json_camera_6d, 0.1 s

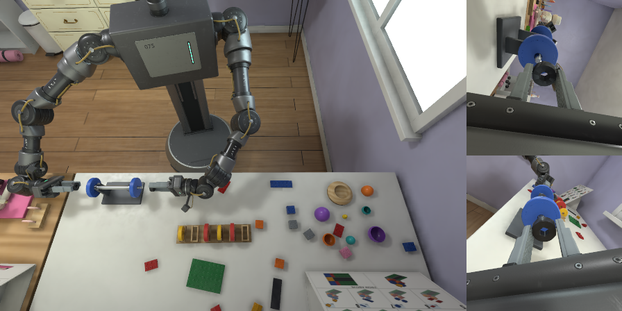R -649 126 910, 100 0 -3, -3 32 -95, 35. L -318 127 901, -100 0 2, -2 -44 -90, 34. Base. Camera 1692, -2 -45 -90
{"right": {"position": [-0.649, 0.126, 0.910], "rotation": [-0.009, -0.948, -0.318, -0.027, 0.318, -0.948], "gripper": 0.035}, "left": {"position": [-0.318, 0.127, 0.901], "rotation": [-0.007, 0.896, -0.444, -0.024, -0.444, -0.896], "gripper": 0.034}, "base": [0.000, 0.000, 0.000]}

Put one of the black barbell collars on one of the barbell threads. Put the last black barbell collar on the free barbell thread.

{"right": {"position": [-0.638, 0.128, 0.915], "rotation": [-0.009, -0.948, -0.318, -0.027, 0.318, -0.948], "gripper": 0.000}, "left": {"position": [-0.330, 0.127, 0.907], "rotation": [-0.008, 0.896, -0.444, -0.024, -0.444, -0.896], "gripper": 0.024}, "base": [0.000, 0.000, 0.000]}
